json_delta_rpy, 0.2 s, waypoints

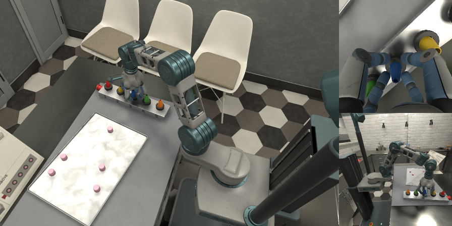R 573 -243 76, 0 0 -100, -9 -100 0, 36, tips 0 -27 158, 27 0 158, 0 29 157, -28 0 157. Base. Camera 228 496 993, 13 -59 -79, -96 -28 5

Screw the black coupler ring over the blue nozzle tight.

{"arm": {"position": {"x": -1.1, "y": -0.7, "z": -0.1}, "rotation": {"roll": 0.0, "pitch": 0.0, "yaw": -27.5}, "grip": 0.14, "thumb": {"thumb_x": 0.0, "thumb_y": 5.7, "thumb_z": -2.0}, "index": {"index_x": -8.1, "index_y": 0.0, "index_z": -2.9}, "middle": {"middle_x": 0.0, "middle_y": -5.5, "middle_z": -2.7}, "ring": {"ring_x": 6.6, "ring_y": 0.0, "ring_z": -2.1}}}
